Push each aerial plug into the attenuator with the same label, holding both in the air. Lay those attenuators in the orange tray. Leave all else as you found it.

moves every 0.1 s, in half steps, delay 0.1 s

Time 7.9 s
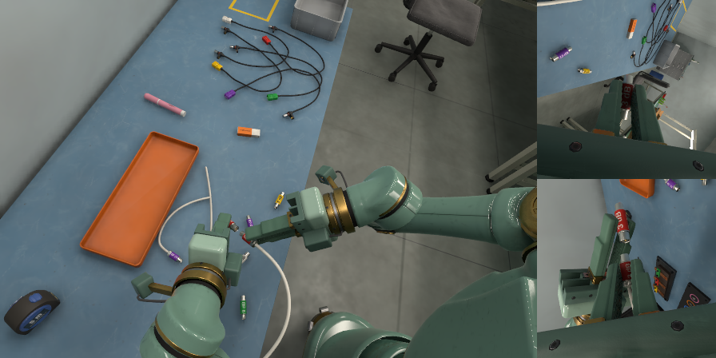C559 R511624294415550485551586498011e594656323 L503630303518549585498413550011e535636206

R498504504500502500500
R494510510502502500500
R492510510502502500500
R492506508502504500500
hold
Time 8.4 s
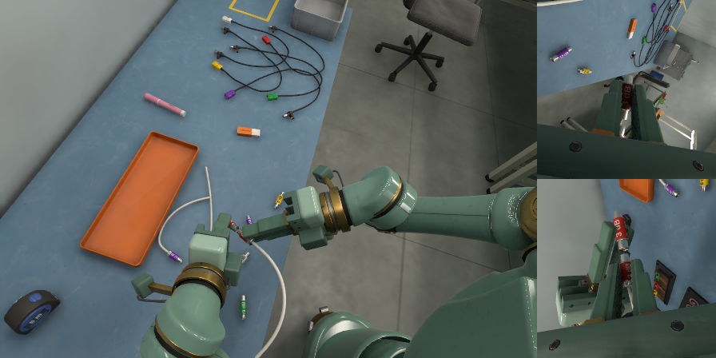C559 R510626296415550486551586498011e595656324 L503630303518549585498413550011e535636206

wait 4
R502498500
hold
hold
hold
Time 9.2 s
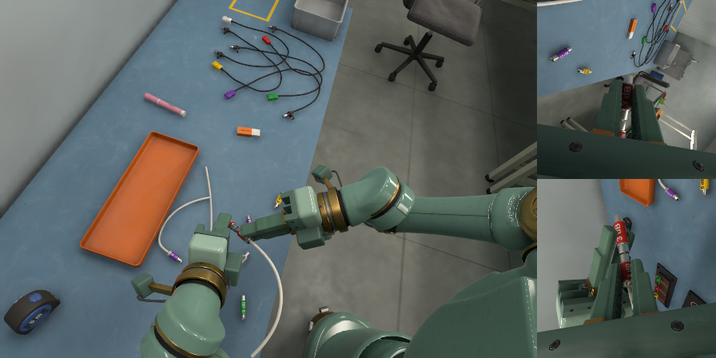C559 R510626296414550488551586498011e595656324 L503630303518549585498413550011e535636206

hold
R498500500
hold
R498500502
R500500506
R502500510
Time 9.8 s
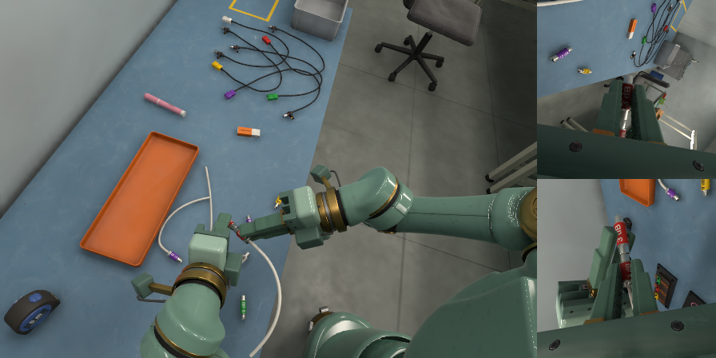C559 R509626296414550488551586498011e595656324 L503630303518549585498413550011e535636206

hold
hold
hold
R496502506
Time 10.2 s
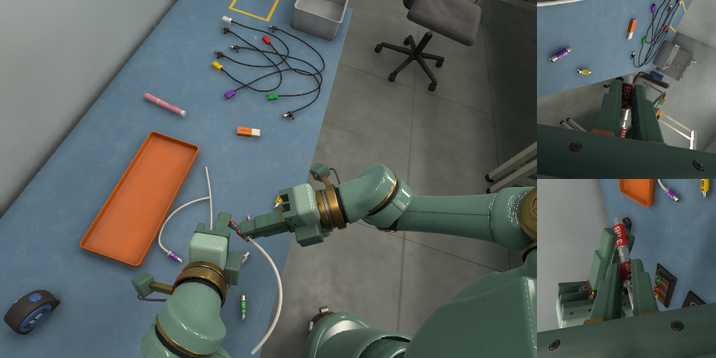C559 R509627297415550487551586498012e595656325 L503630304518549586498413550011e535636207

R490506508 L502500496
R486508512
R486508516
R486506518
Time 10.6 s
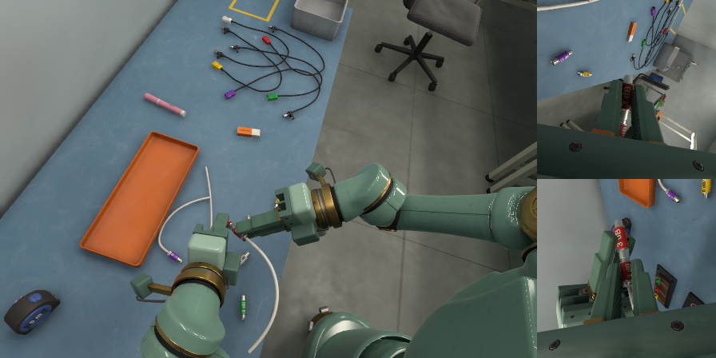C559 R508628298415550486551586498012e596656325 L502631304516549586498413550011e536636207

R488506516
Re498504494
hold
R498498504
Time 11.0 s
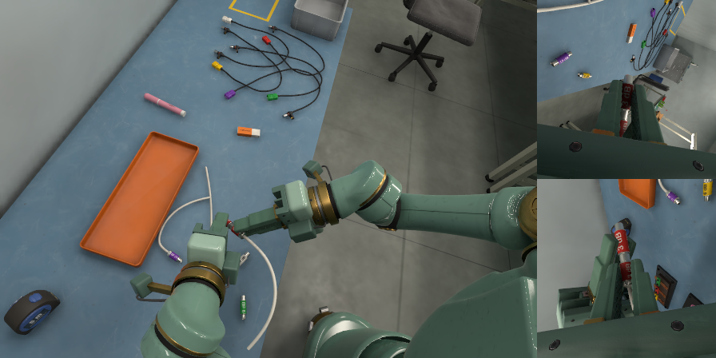C559 R507628299415550485551586498012e596656326 L502631304516549586498413550011e536636207

R506494498
R508494492
R508494492
hold
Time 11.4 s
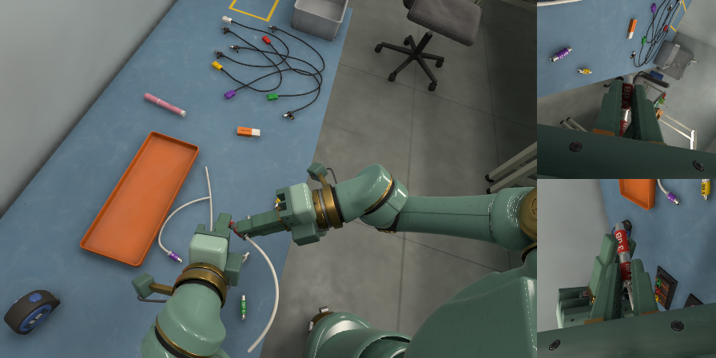C559 R508627298414550488551586498012e595657324 L504630303518549586498413550011e535636206

R504496496 L498500500
hold
hold
R504496496500498500511
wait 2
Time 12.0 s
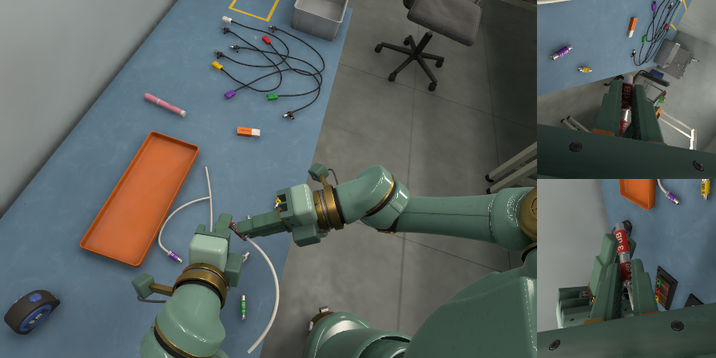C559 R509627297415550488551586498023e595657324 L503630303518549585498413550011e535636206

hold
R500500500496502504500 L502498500502498498500
R498502502492506508500 L502498500506496494500
R498502502486510514500 L502500500512492488500
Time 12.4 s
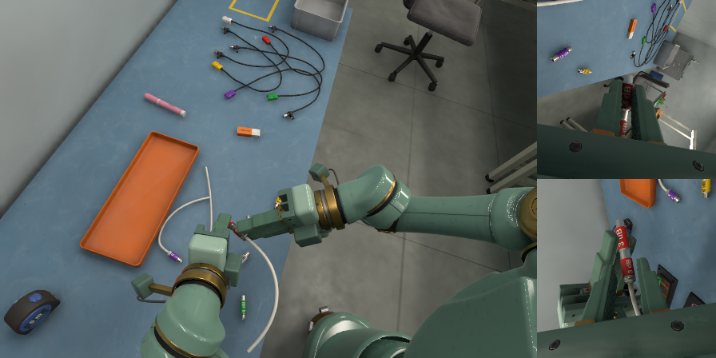C559 R509627297414549488550586497023e596657324 L503630303518548586497413549011e536636206

R498500500479512519500 L500500500516490484500
R500498500477514523500 L500500500518488482500
R502498500477516525500 L502498498519488480500
R502498500477516525500 L502500498519488480500
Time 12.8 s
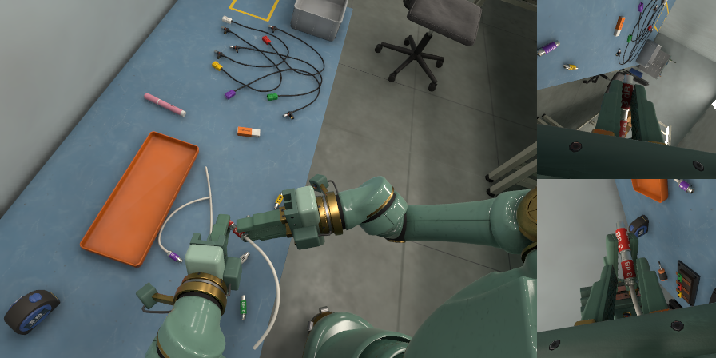C559 R508627298407536490538591481023e603662320 L503630303516537592485409539011e540642207

R502498498477514523500e549524453 L502500500521488481500e530528499
R502498500475514523500 L502500500521488481500
R502498500475514525500 L500500498519488480500
R500498500477514525500 L502500500519488480500
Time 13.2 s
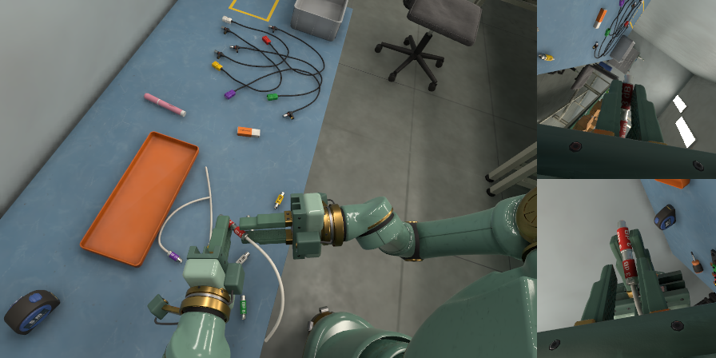C559 R508627298402518496518591462023e614667310 L503630303512521597468408524011e547648207

R500498500477516525500 L502500502520488483500e530524499
R502498500481512520500 L500500500516490486500
R502500498 L500500498
hold
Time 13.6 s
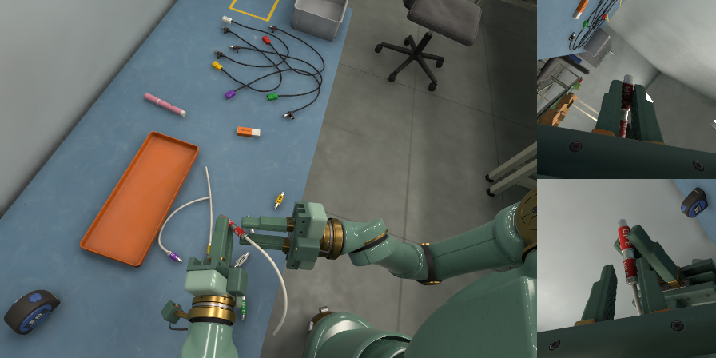C559 R508627297400501504499585447023e621670299 L503630303506506600455411508011e554653207

hold
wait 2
R502498500
L502496500
hold
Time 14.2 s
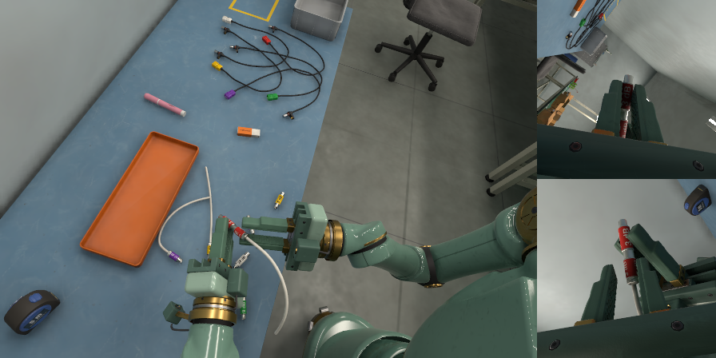C559 R508628298400500505498584446023e622670298 L503630303505506600454411507011e554653207

hold
hold
R500502498
R500504498500500500477
R500504498
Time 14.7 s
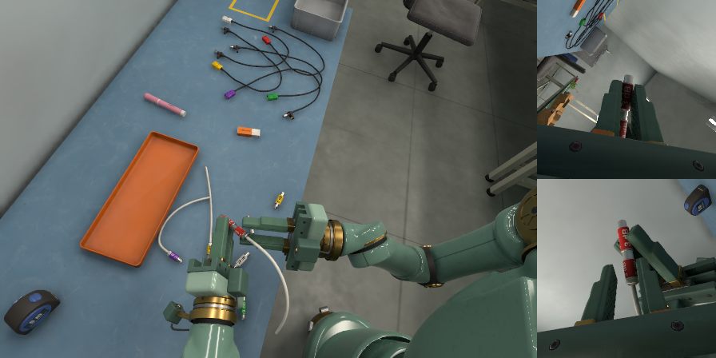C559 R508628297400500505498584447020e622670298 L503630303505506600454411508011e554653207

hold
hold
L502500500500500498518
hold
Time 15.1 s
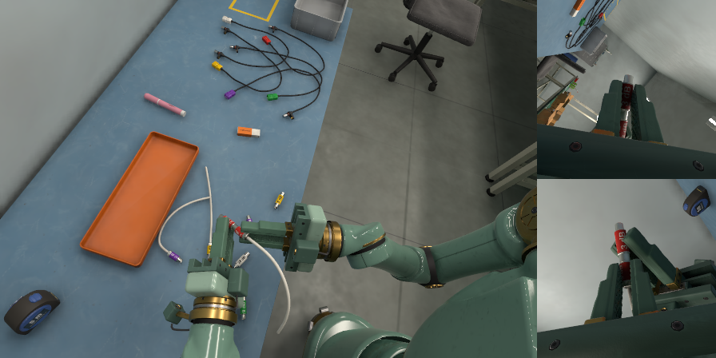C559 R508628297400500505498584447011e622670298 L503630303506506600454411508011e554653207

hold
R500498500
R500498500502500502500 L500496496500500502500
R500494502508498506500 L497488474498500504500
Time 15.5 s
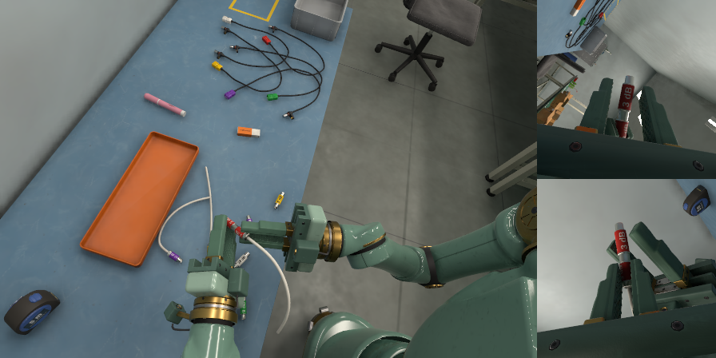C559 R508628297400500505498584447012e622670298 L504630303506506600453412508029e554653207

R498488504516496512500 L493478454496496506500
R496482506524496517500 L495472456490492514500
R496480510527494521500 L499472468483488524500
R496478512529492521500 L503474480481488528500
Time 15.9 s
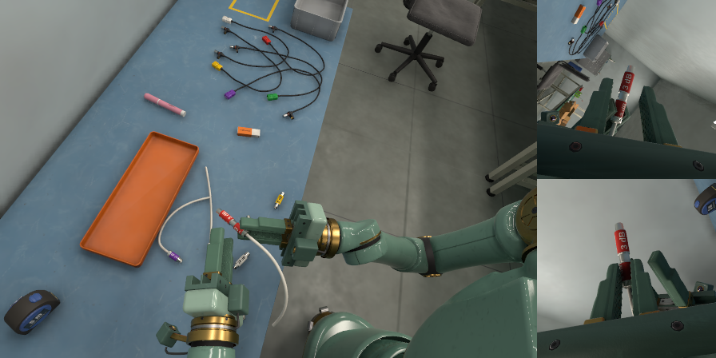C559 R507625298401490501490590458012e623669304 L502625295500512599461409511029e553654202

R496476514530492519500 L502476484479488529510
R496472516532492519500 L502474486479490531500
R494472516532492517500 L504474486481490532500
R494472516532490515500 L508472488483492532500
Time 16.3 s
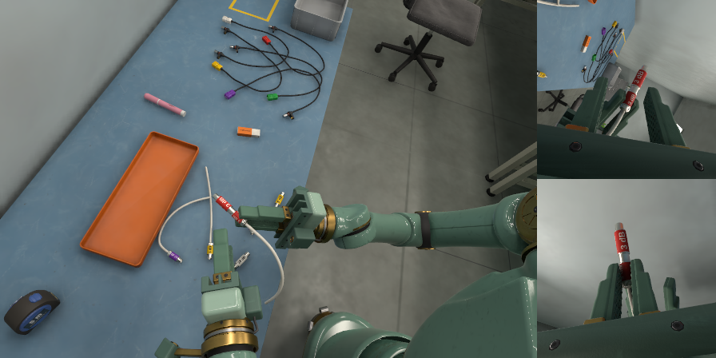C559 R506620302403476491479596479012e623666319 L503620291487525596481404522039e548653196

R494470518532490515500 L510470488483494532500e459474469
R492470518534490515500 L510470488483496534500e455466467
R490470518534490515500 L512472488483498534500e455462467
R489470520534490513500 L516472490483500534500e457458469
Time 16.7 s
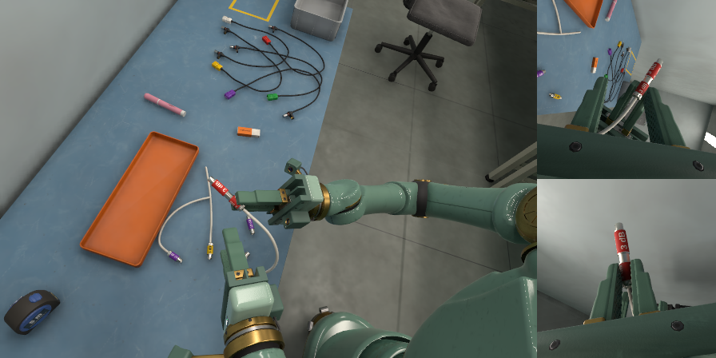C559 R504613306407470478469595501012e620658336 L505614289476532592503406534039e540647191

R491470520534490513500 L518474492483502534500e463460477
R489470520534490511500 L520476493485504534500e467460479
R489470522534492509500 L522478493485506534500e461452471
R489470522534492509500 L524480495485508532500e461444469
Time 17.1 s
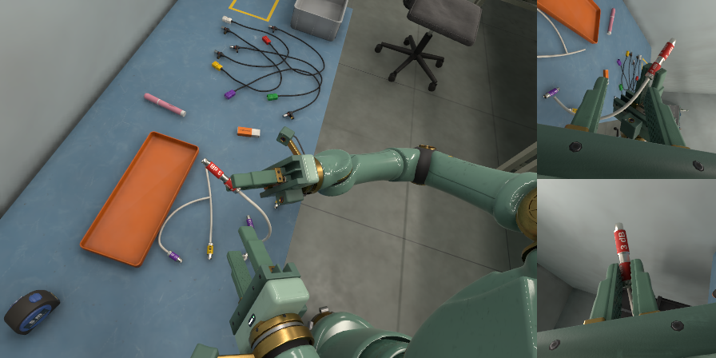C559 R501606311413470462459588525012e615641355 L510609287468536588530416545039e529636183

R487470522534490509500 L524482495485510532500e465444473
R487470522534490509500 L526486497485514532500e473454479
R487472522536490507500 L526490497487516532500e480464485
R487474522536492507500 L526490497487516532500
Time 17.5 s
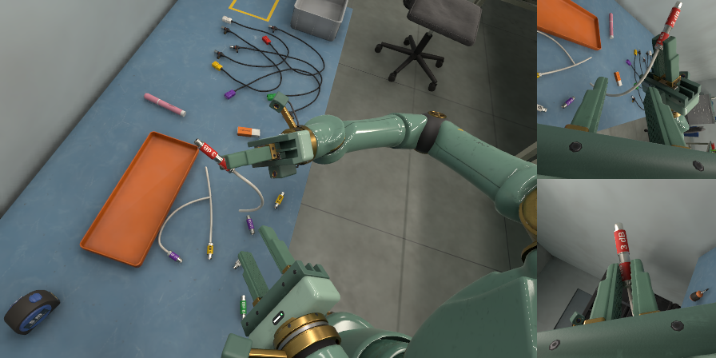C559 R498599316418476449451576543012e612624365 L515606286467537587553431550039e523626179

R489474520536492507500 L526492497487516530500
R489476520536492505500 L528492499487520530500
R487478520536492505500 L526494499487522528500
R489478520536492505500 L524496497487522528500
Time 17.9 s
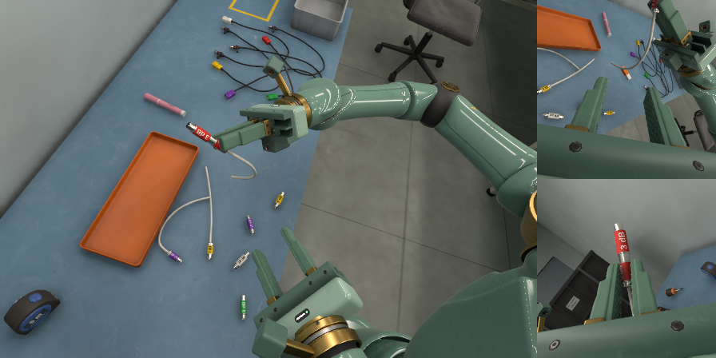C559 R495594321422487439445560558012e609610369 L521605286470538588574451546039e521620177

R490480518536492503500 L522496497487522528500
R492482516536494503500 L520496499487524526500
R492484514536494503500 L520498499487524524500
R492488514536492503500 L518496496487524524500
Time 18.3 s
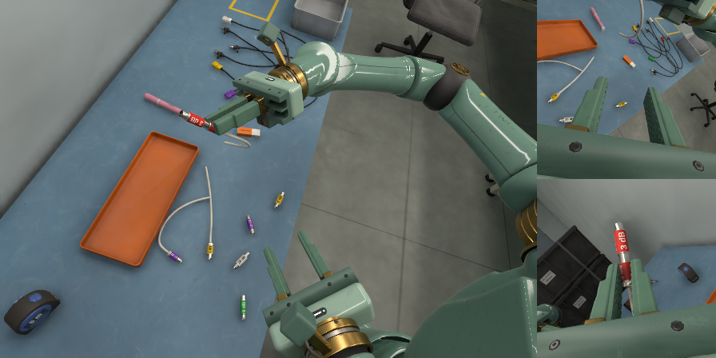C559 R494591324425500434440544568012e606602370 L524605286477541588587469538039e519616175

R494488512536492503500 L516496496487526524500
R496490510536494503500 L514498498487526522500
R498494510534496501500 L512496498487524520500
R498496508526496501500 L508496496490520516500
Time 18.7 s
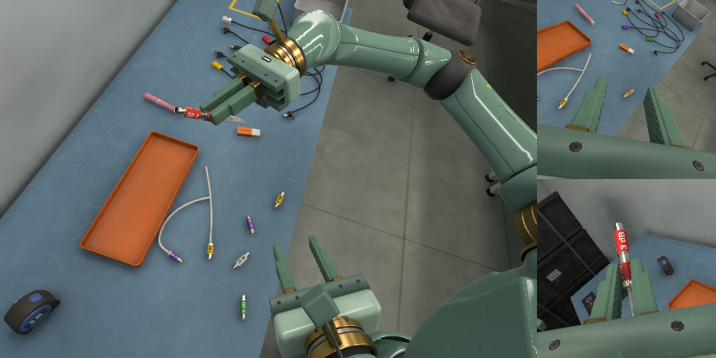C559 R492588327428517432436523573012e602594369 L528604285486546588597488522039e518610173

R500496504518498500500 L506498498494516510500
R500498500510498500500 L504498498498508506500
hold
hold
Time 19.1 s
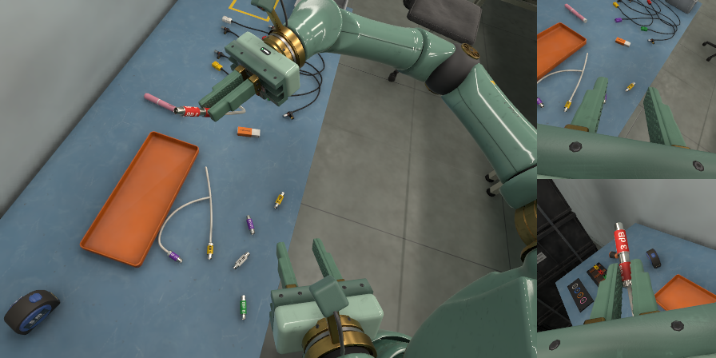C559 R492588327430525433435515574012e601590369 L528604285490548587599495514039e517606172

hold
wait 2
R500502500 L500504500
R500512500e498516502 L500514500498502500500e498512502
R500524500e496538504 L498524500e492528506
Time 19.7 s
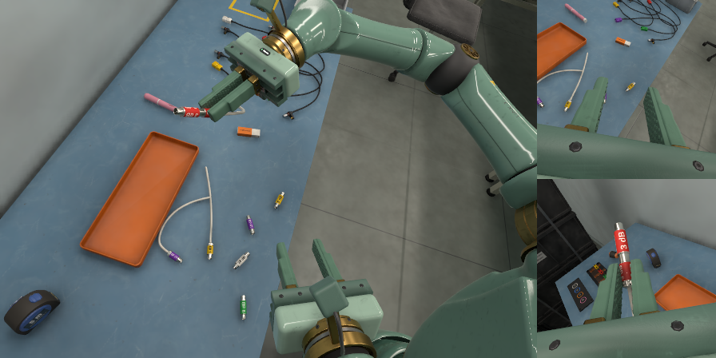C559 R492589328430525433435515574012e601590369 L528605285490548587599495514039e517607172

R498536500e494554506 L498536502500500498500e488544508
R498546500e494560508 L500546502e488552508
R498552500498500500500e496562508 L500552500e488558506
R500550498e496560508 L500550500e488556506
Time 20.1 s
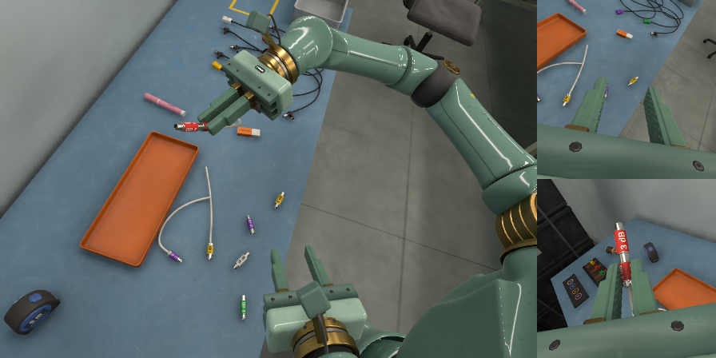C559 R491598328430525434435515574012e600601370 L528614285491549587599495513039e515615173

R500540500e496554508 L500540500e486548508
R502536500e496550508 L502536500e484544510
R502540500e496550508 L502540500e484546510
R500542498e496552508 L500542500e484546508
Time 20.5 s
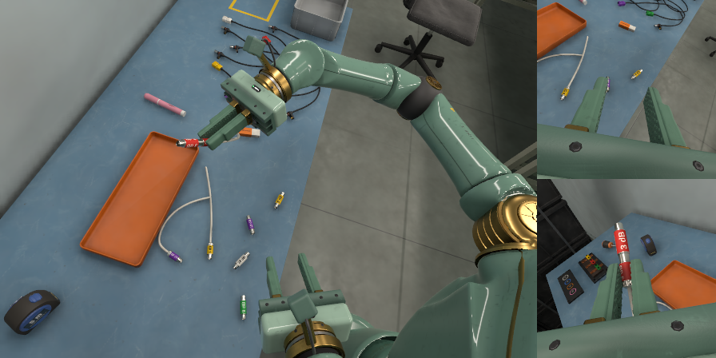C559 R491608328430525433435516574012e599613371 L528624285491549587599495513039e512627175

R500540500e496550508 L500540498e484546508
R502540498e496550508 L502540498e484546510
R502538498e496550508 L502540500e482546512
R502540500e496552508 L502542500e482546512
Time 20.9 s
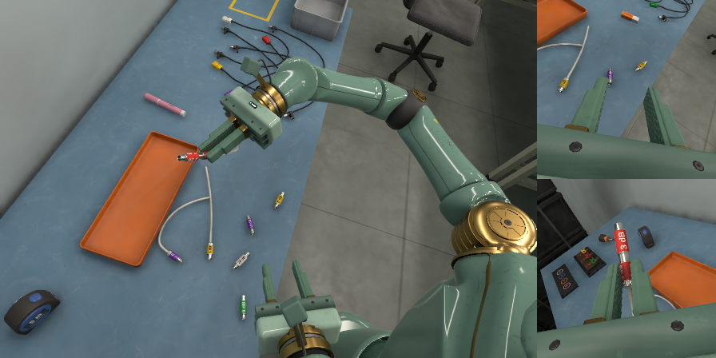C559 R491619328430525434435516575012e598627374 L528634285491549587599495513039e508640177

R502538500e496552508 L502538500e482544512
R502536500e496550508 L502536500e482542514
R502536498e496550508 L502538500e482544514
R502536498e496552508 L502538500e482544514
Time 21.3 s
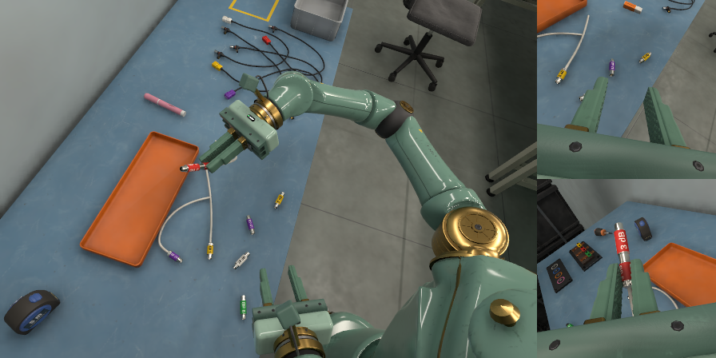C559 R491627328430525434435516575012e597638375 L528643285491549587599495513039e504649180

R504530498500500502500e496550508 L504532498e480538515
R506518498e494544508 L504520498e480528517
R504506498e494530504 L504510498e488516512
R504498498e496512500 L504500500500500502500
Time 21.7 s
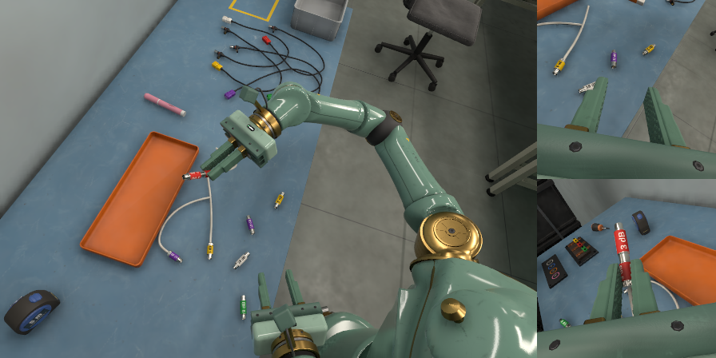C559 R492632328429525434435515575012e596646377 L528648285491549587599495513039e500655182

hold
hold
hold
L500502498
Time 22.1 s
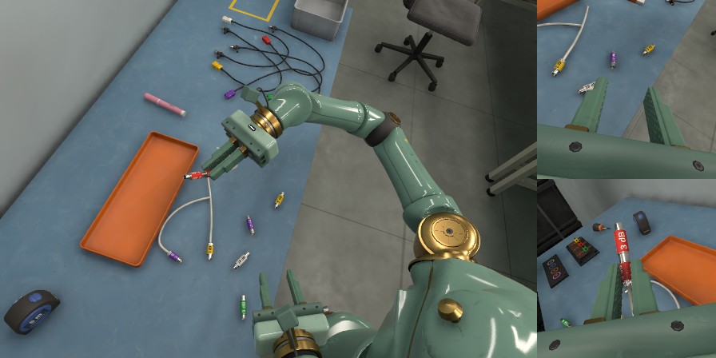C559 R492632328429525434435515574012e596647377 L528648285490549587599496513039e500655183

hold
hold
R500500498502500500500 L500500500500498500500
R490506494508498496500 L494500502500490500500
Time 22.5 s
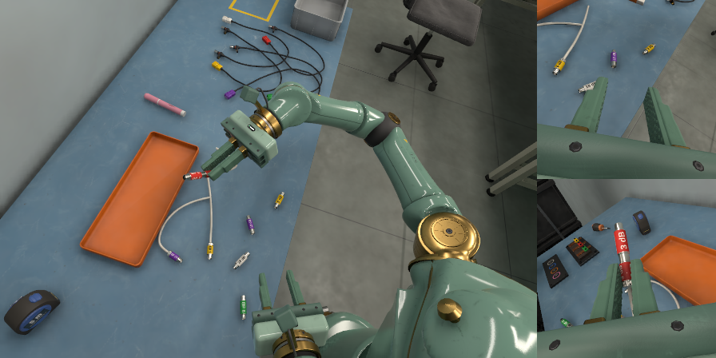C559 R492632328429525434435515575012e596647377 L528648285490549587599495514039e500655183

R478512489516496492500 L486502504500480500500
R458522481522494487500 L474506503498470502500
R443530472526492485500 L466506505498466502500e494458518
R431534466528492485500 L458504507498464500500e490418508
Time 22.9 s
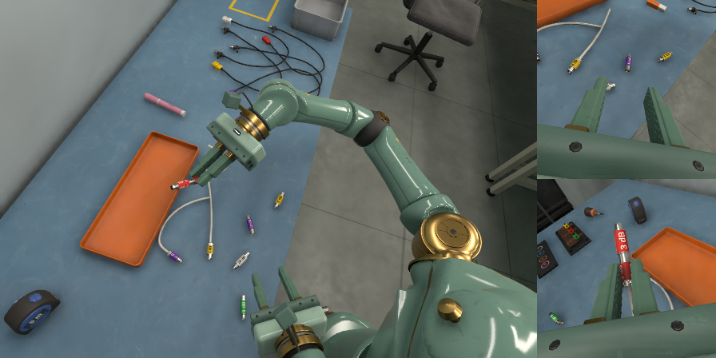C559 R485636324435538435433511573012e587645375 L524649286476549584595496530039e499653185

R425536466528494485500 L452506509496464498500e492388504
R425542466528494485500 L444508507494464498500e498398510
R429548468528494485500 L440510508492464496500e503424520
R439552472526494485500 L440514510490464494500e507436528
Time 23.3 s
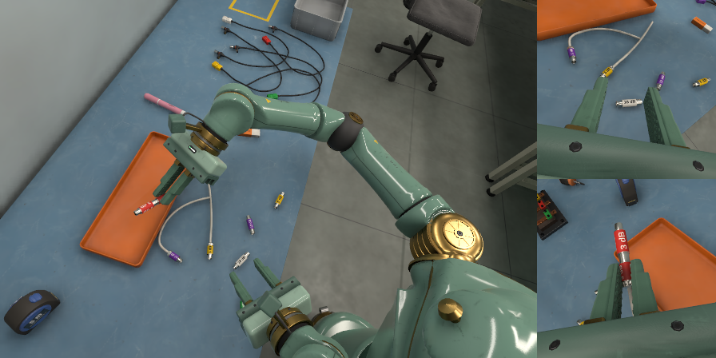C559 R469645317445558440429505570012e567640366 L512651288455552572584497555039e498633187

R453548479524496489500 L440518512488466492500e511440532
R470542489520496491500 L440522512488468490500e513446532
R484532496514498492500 L440526512486470490500e515454536
R494516498 L448530511484472488500e515464540
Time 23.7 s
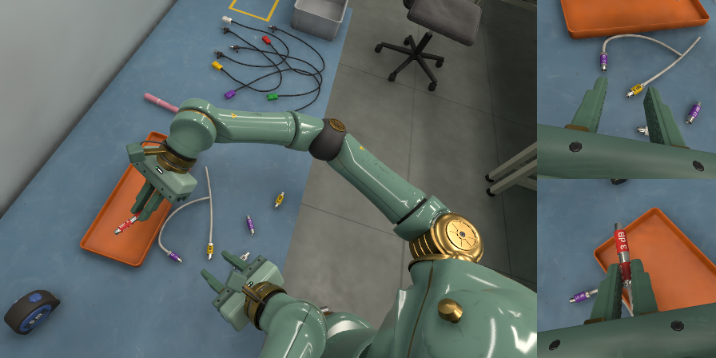C559 R460655313453572449427500568012e554635356 L498656291442561554567497574039e500621194

R500504498502500500500 L458530511486476486500e513476538
L472526509488482488500e509490532
L482520504492488492500
L494510500496494496500
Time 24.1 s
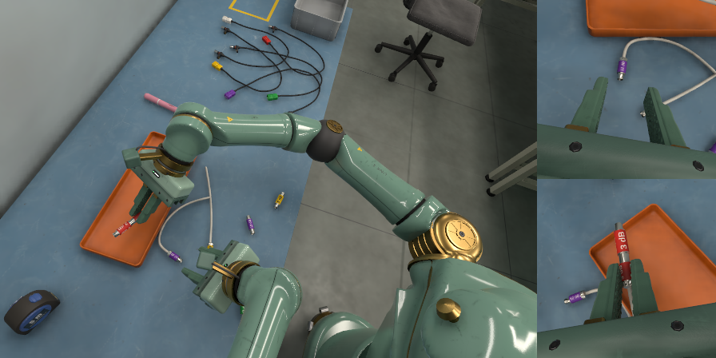C559 R459656313453573450427500568012e553635354 L489662293441571538553500585039e502615202

L500504500
hold
hold
R488522498 L480512511500500500494
R478546497 L459526521500502500487
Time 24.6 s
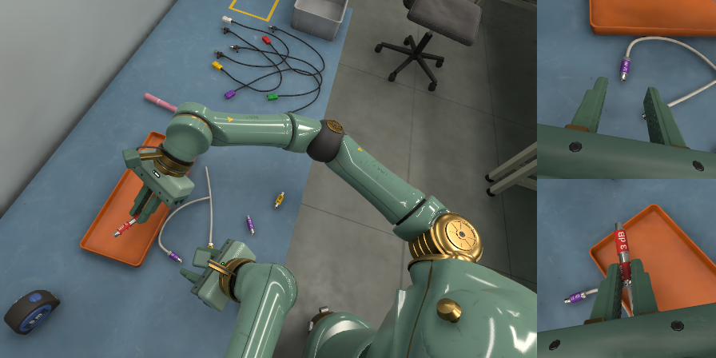C559 R459656313453573450427500568012e553635354 L489663293441572536552500585039e503616203

R476558497 L453538525
R480554499500500500500 L459538521
R488542498 L472532515
R494532498 L482524510
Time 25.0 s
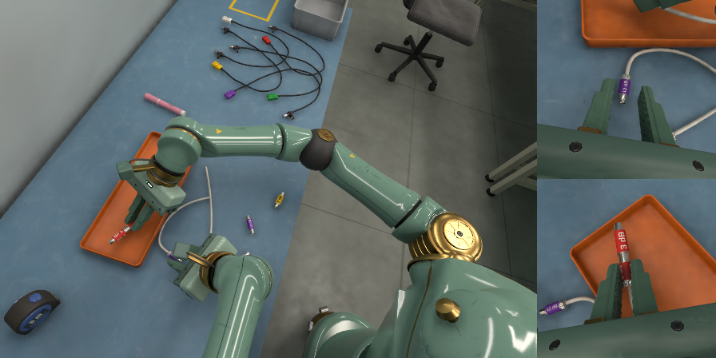C559 R454667313454573450426500568012e550640351 L480670298441572536553500585026e502623206

R500518500 L492516506
R502508500 L496508502
hold
L502500500
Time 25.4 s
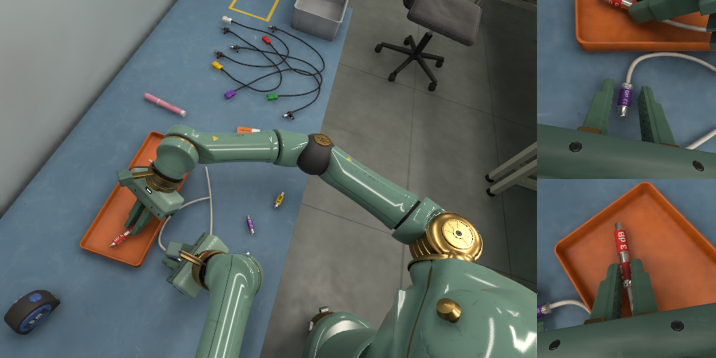C559 R453673313454573450426500568012e550643350 L477674300441572537553500585026e502626207

R500498500500500500511 L502498500500500500473
L502498500
R502498498
hold
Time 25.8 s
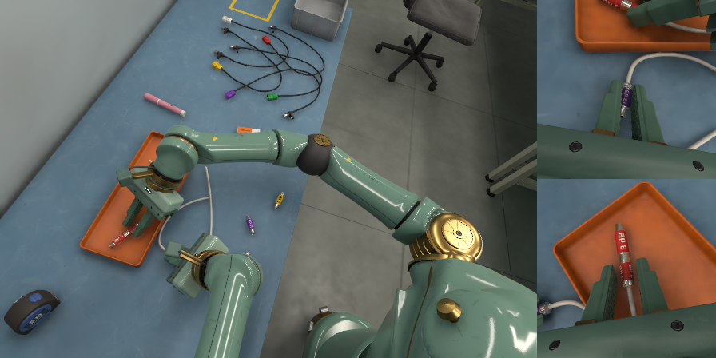C559 R453673313454573450426500568023e549643350 L477675300441572537553500585012e502626207

R504494500
R516474506
R530448511500496500500 L502496498
R542430509500486500500 L508486498
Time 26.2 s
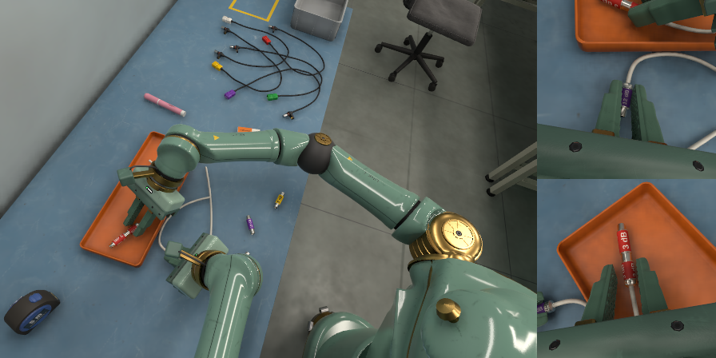C559 R455671313454573450426500568023e550642352 L477675300441572537553500585012e502626207

R548426503502474500500 L512472496
R552432503502466498500 L514452496
R556444503502462498518 L510434494
R562458508502460498500 L504428492502498500500
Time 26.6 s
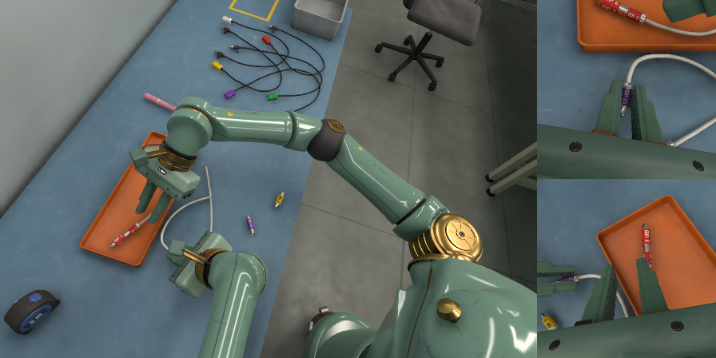C559 R464656314463574444416499555023e554634355 L479669299441572537553500585012e502622207

R570470514502460498500 L496430488504496498500
R579486524502462498500 L490440486514488496500
R589502532502462498500 L488450484524480495500
R595516541502460498500 L486460484528476495500
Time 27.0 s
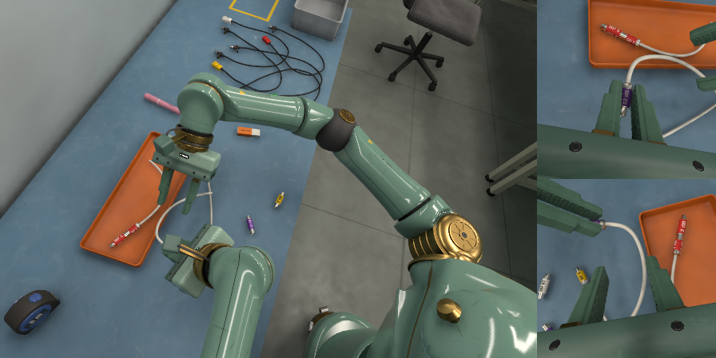C559 R479649317480575437404499529041e559630359 L478655297441571538549495587012e503615204

R597526545502460496500 L486466484528476493500
R595534545502460496500 L486470482526476493500
R591538540502462498500 L488472482526476495500
R579536534500464498500 L488476482526478495500e499492476
